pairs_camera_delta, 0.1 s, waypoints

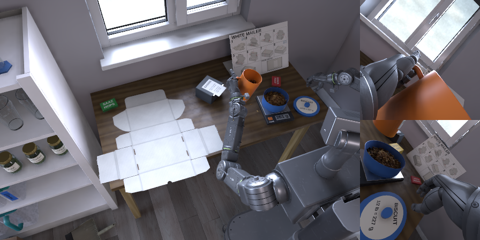R 693 -172 1488, -6 49 87, -69 -65 32, 27, tips 13 20 104, 18 59 105, 4 59 106, -11 59 102, -23 61 92. L 300 -228 1427, 57 -72 41, 81 57 -12, 0, tips 45 -84 65, 19 -38 47, 4 -37 44, -10 -35 39, -24 -36 45. Base. Camera 1261, -3 -57 -82

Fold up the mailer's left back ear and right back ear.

R: position x=+0 y=-1 z=+0 rotation rx=-0.2 ry=+0.1 rz=+0.0 grip=+1 thumb thumb_x=+0 thumb_y=+0 thumb_z=+0 index index_x=+0 index_y=+0 index_z=+0 middle middle_x=-1 middle_y=+1 middle_z=+1 ring ring_x=+0 ring_y=-1 ring_z=+0 little little_x=+0 little_y=+0 little_z=+0 | L: position x=-18 y=+84 z=+15 rotation rx=-10.0 ry=+3.2 rz=-14.2 thumb thumb_x=+1 thumb_y=+0 thumb_z=+0 index index_x=+0 index_y=-1 index_z=+1 middle middle_x=+0 middle_y=-2 middle_z=+1 ring ring_x=+0 ring_y=-1 ring_z=+0 little little_x=+0 little_y=-1 little_z=+0 | base forward=+0 left=+0 turn_left=+0.0
